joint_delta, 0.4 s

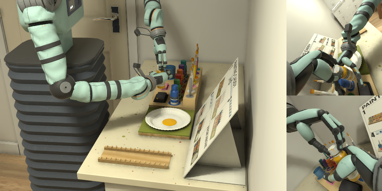R joints 10 14 -33 82 115 -34 -1, 397 38 158, -17 97 -16, 98 17 1, 50, tips 13 8 104, 18 71 105, 3 70 105. L joints 67 42 -84 106 66 -44 36, 405 0 204, 2 -3 -100, -42 91 -4, 19, tips 13 -21 104, 20 -53 105, 5 -54 105. Torso joints 388. Base. Camera 544 -1446 780, -13 89 -44, 99 13 -3

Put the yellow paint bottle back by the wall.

R489563544526559440518499t499500501i500499500m500500500 L500500500500500500500485t501484495i499508498m500508497 B500500500
